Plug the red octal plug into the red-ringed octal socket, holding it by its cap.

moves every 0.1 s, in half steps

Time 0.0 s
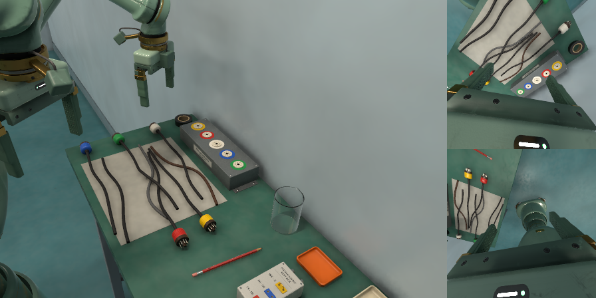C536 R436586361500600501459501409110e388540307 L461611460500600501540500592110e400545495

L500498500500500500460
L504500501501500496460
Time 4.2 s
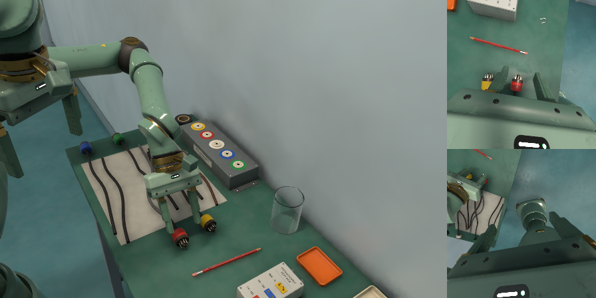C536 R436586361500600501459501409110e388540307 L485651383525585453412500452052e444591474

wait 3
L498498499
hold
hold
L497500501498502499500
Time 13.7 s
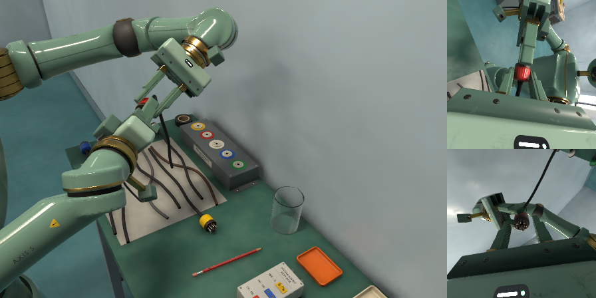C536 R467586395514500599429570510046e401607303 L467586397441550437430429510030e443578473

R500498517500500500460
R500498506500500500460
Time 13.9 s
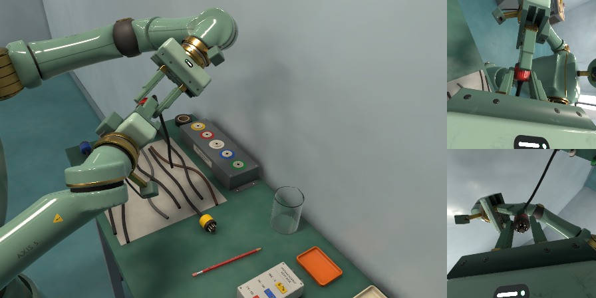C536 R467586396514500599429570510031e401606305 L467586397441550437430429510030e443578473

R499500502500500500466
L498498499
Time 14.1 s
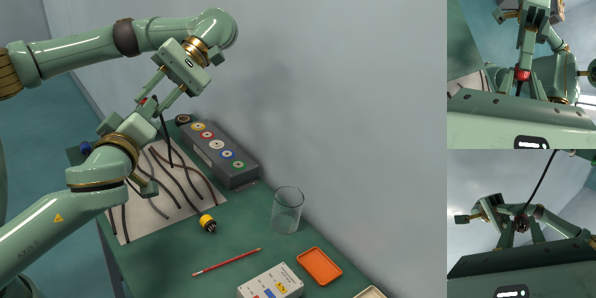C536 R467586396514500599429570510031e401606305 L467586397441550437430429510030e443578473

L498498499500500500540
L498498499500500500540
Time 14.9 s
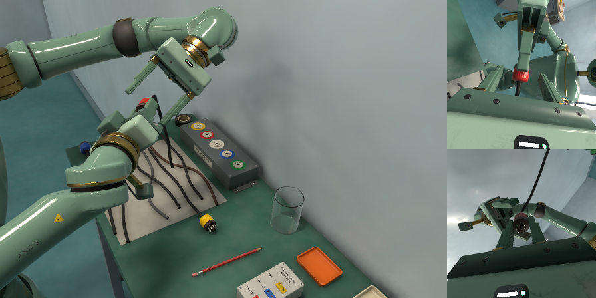C536 R467586397514500599418556511031e401606305 L467586397441550437430429510074e443578473

R498498499514500589500 L497500501498498499500
R498498499515500605500 L499500502
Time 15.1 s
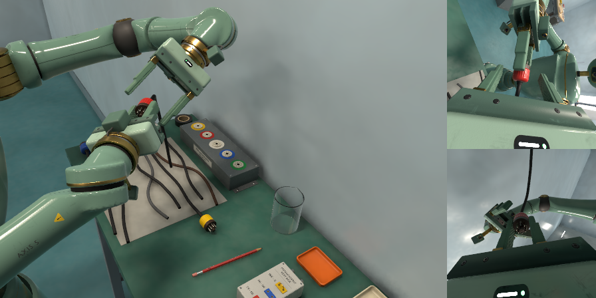C536 R467586397514500599406533513031e401605304 L466586397441550437430429510074e443578474

R500498500517500610500
R499500502516500613500
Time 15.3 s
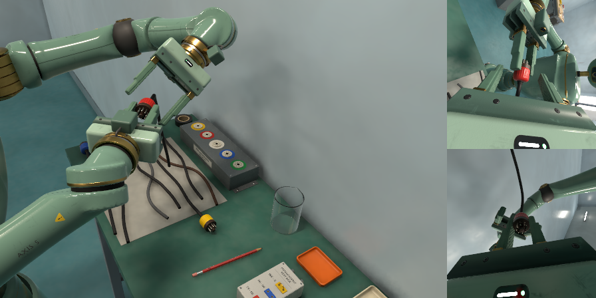C536 R467586396514500599402483514031e401603303 L467586397441550436430429510074e443579474

R497498501516500613500
R497498501516500613500e501474485
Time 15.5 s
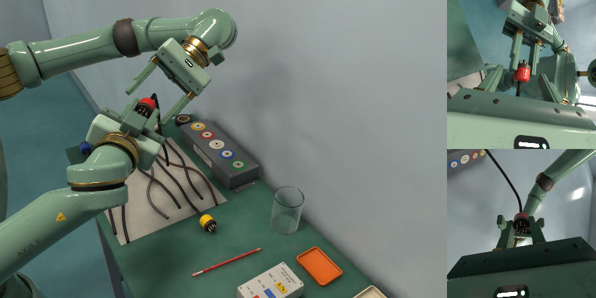C536 R467586397514500599412454512031e402602302 L467586397441550436430429510074e443579474

R498498499517500616500
R499500497517500616500
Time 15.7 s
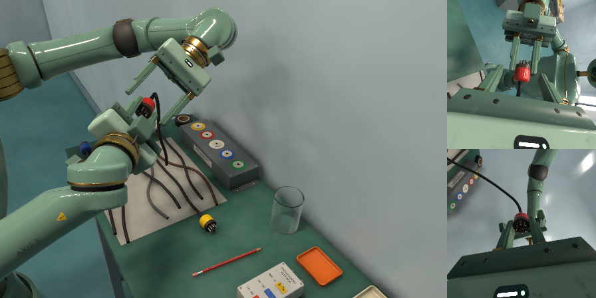C536 R467586397514500599439421509031e402599301 L467586397441550436430429510074e443579474

R498500499516500613500
R497498501516500613500
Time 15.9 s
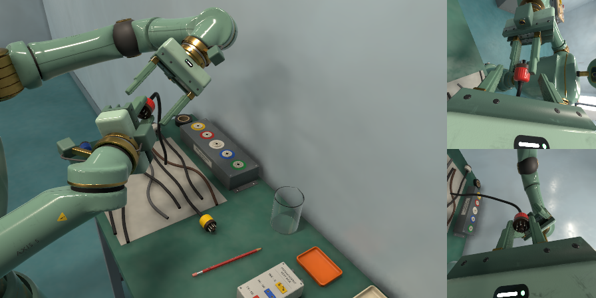C536 R467586396514500599476403503031e402596300 L467586397441550436430429510074e443579474

R497498501516500613500
R498498499515500609500
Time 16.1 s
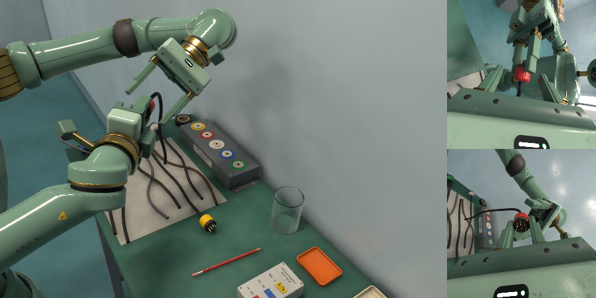C536 R467586397514500599517402497031e402594299 L467586397441550436430429510074e443579474

R498498499514500600500
R500500500511500578500
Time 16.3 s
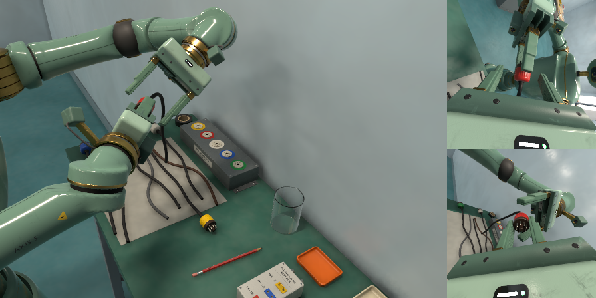C536 R467585397514500599558419492031e402591299 L467586397441550436430429510074e443579474

R500498500508500551500 L497500501500500500460
R498498499504500525500 L498500499499500502460
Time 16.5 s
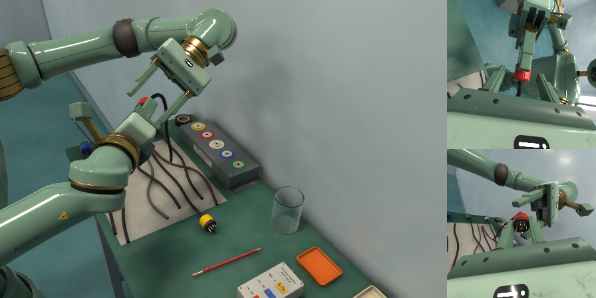C536 R467586396514500599570429490031e402590299 L467587398441550436430429510050e443579474

R497498501 L498498499500500500460
L498498499500500500464
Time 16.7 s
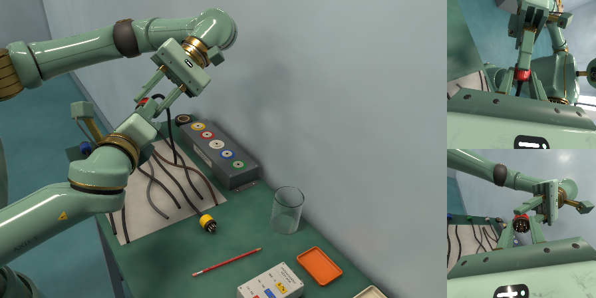C536 R468586396515500599570430489031e402589298 L466586397441549436430429510031e443579474

hold
hold
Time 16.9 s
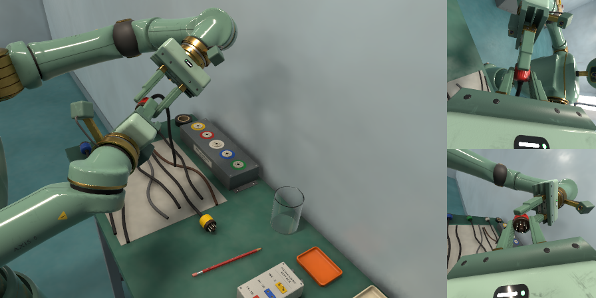C536 R467586396515500599571430489031e402589298 L466586397441549436430429510031e443579474

R497498501500498500518
hold
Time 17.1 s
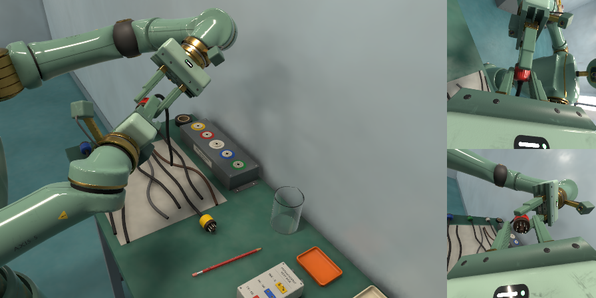C536 R467586396514500599571430490046e402589298 L466586397441549436430429510031e443579474

hold
hold
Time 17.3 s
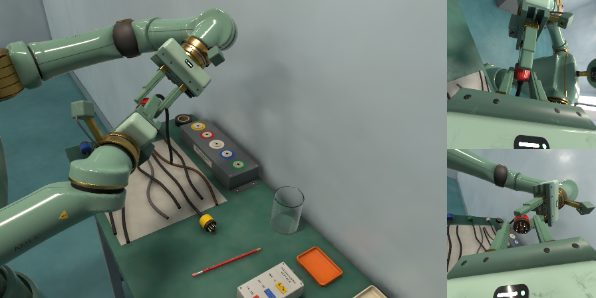C536 R467586397514500599571430490049e402589299 L467586397441549436430429510031e443579474

R497500497
R494500485
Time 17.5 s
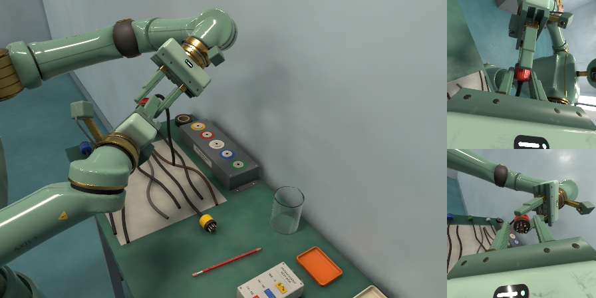C536 R467586396514500599571430490049e402589298 L467586397441549436430429510031e443579474

R493498470
R491498446
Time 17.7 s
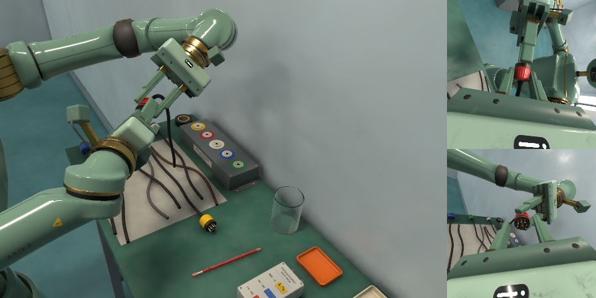C536 R467586392514500599571430490049e401590296 L467586397441549436430429510031e443579474

R489498428 L500500500503500499500
R489500435 L511502504508502496500e501484492
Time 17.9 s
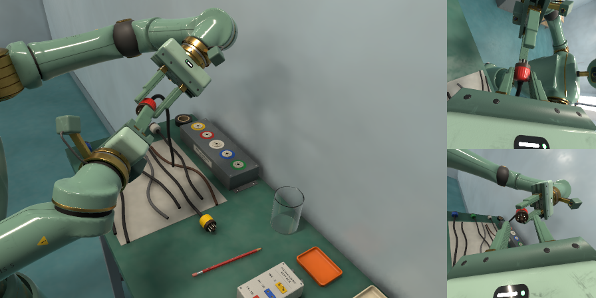C536 R466586384515500599571430490049e399590290 L467587398441550437430429509031e443579474

R492498455 L528508512514502490500
R495498479 L552518526526506479500
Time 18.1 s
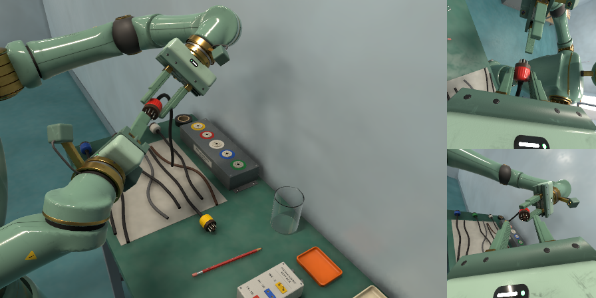C536 R465586381514500599571430490049e397590287 L469587398442554439428431507030e444576472

L572526544539508473500
L579532565550510466500
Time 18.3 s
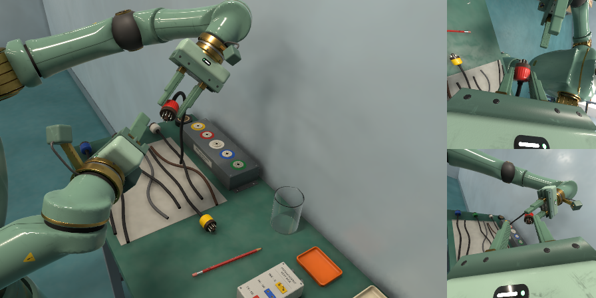C536 R465586380514500599571430490049e397590286 L477590403446566448422437501030e446572467

L576536587558512461500
L561536612560514461500
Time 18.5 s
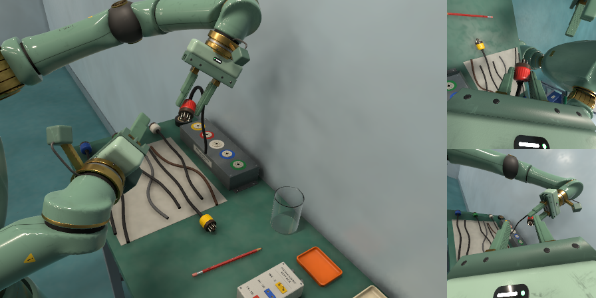C536 R465586380514500599571430490049e397590286 L486595415456585470413452491030e446565461

L544538630559514463500
L525544642558514467500
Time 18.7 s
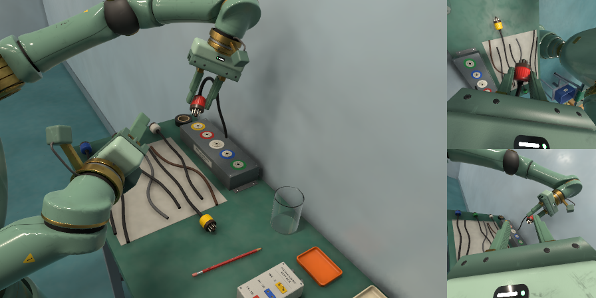C536 R465586380514500599571430490049e397590286 L490599429466593490407465486030e445561462

L511550646556514473500
L501558644552512478500
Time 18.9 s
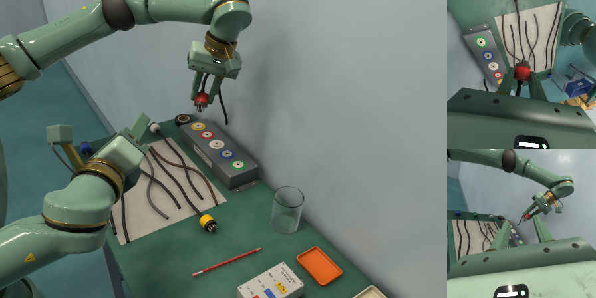C536 R465586380514500599571430490049e397590286 L491603440472596506405473485030e441560468

L495564638551512482500
L495574630550512483500
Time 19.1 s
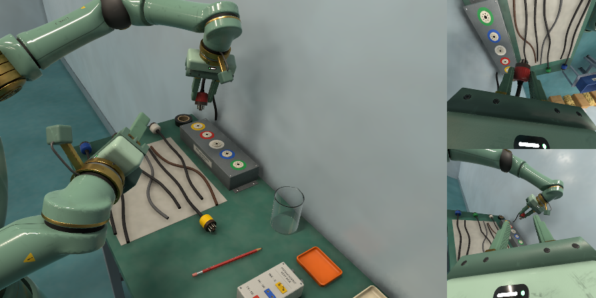C536 R465586380514500599571430490049e397590286 L490612458480594528402484485030e438562475

L499582620549512485500
L505592609549510487500
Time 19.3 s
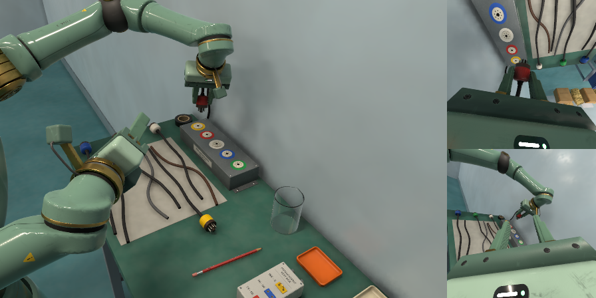C536 R465585380514500599571430490049e397590286 L490621470486588545401491487030e435565480

L512596595548510489500
L514592575543508492500
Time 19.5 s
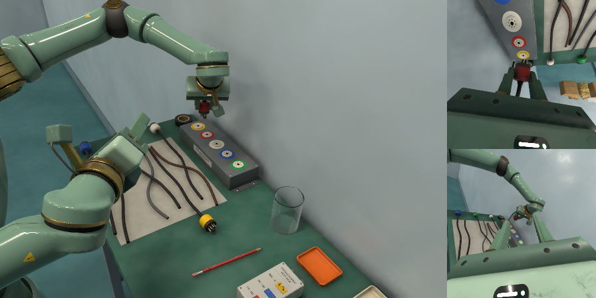C536 R465585380514500599571430490049e397590286 L491629478489582556401495488030e435570482

L515580554534506493500
L510558533521506495500
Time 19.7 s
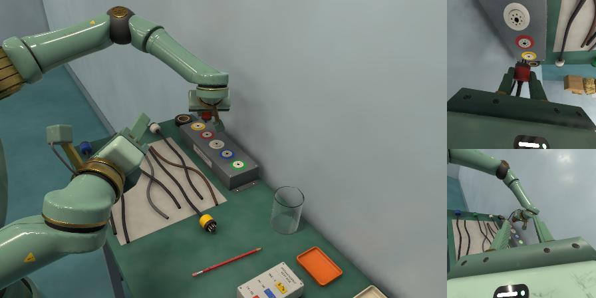C536 R465586380514500599571430490049e397590286 L493639485492573568401498490030e437573481

L505540516512504496500
L500522506
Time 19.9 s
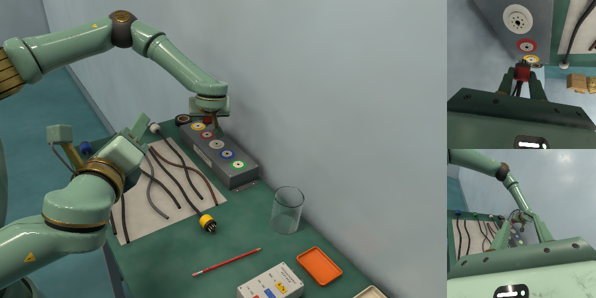C536 R465585380514500599571430490049e397590286 L493642486493571571400500491030e438575480

L499512502
hold
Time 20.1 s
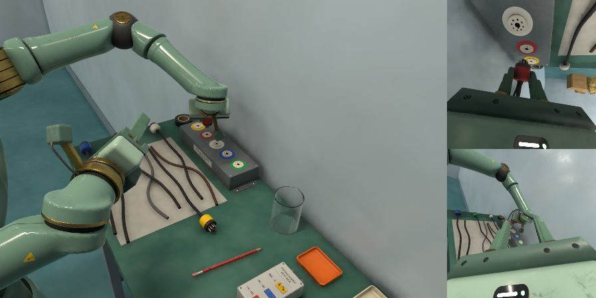C536 R465585380514500599571430490049e397590286 L493643486494571571400500491030e438576480

hold
hold
L498508499
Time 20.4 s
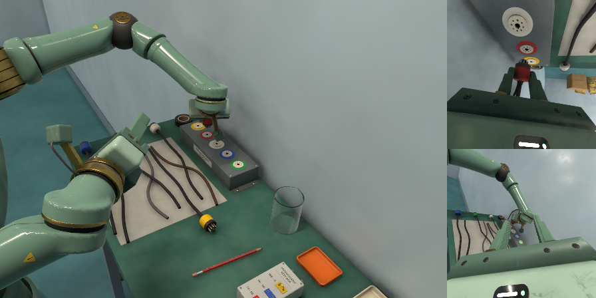C536 R465585380514500599571430490049e397590286 L493643486494571570400500491030e438576480

L497518501502498501500
L497524501
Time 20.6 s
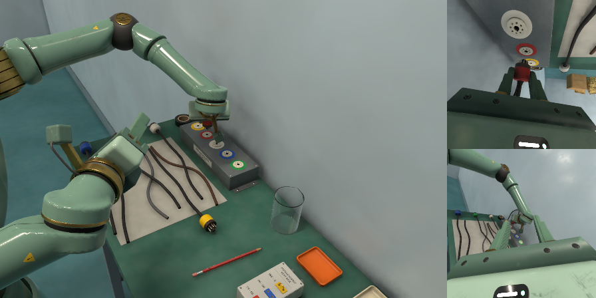C536 R465585380514500599571430490049e397590286 L493645486494571571400500491030e439577480

L498524499501498503500
L498518499
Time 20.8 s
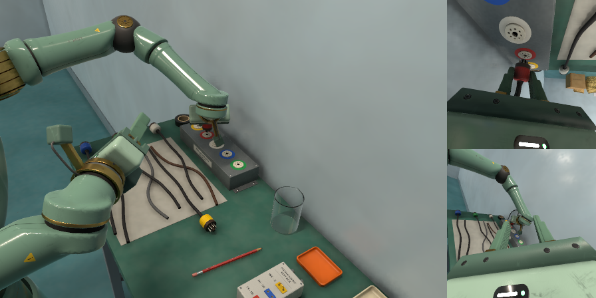C536 R465586380514500599571430490049e397590286 L493648486492570571401499490030e440578479

L498510499
hold
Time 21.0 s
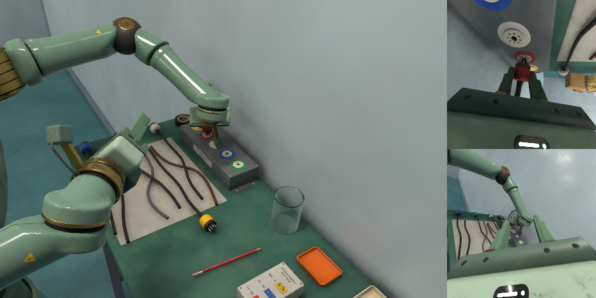C536 R465586380514500599571430490049e397590286 L493649486492570571401499489030e440579478

hold
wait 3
L499496502501500498500
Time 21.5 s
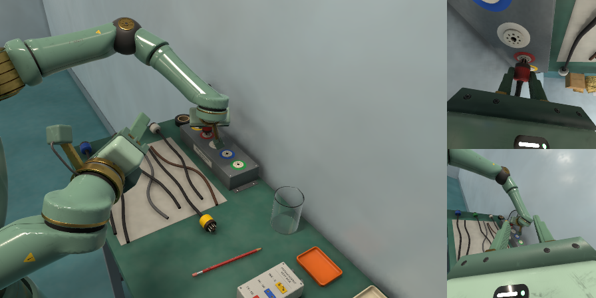C536 R465586380514500599571430490049e397590286 L493649486492570571401499489030e440579478

hold
L497500501
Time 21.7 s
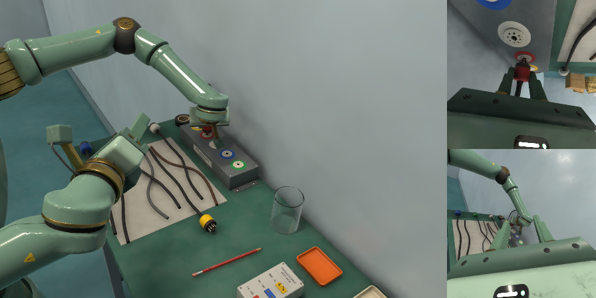C536 R465586380514500599571430490049e397590286 L493649486492570571401500490030e440579479

L498506499
L498510499498500499500
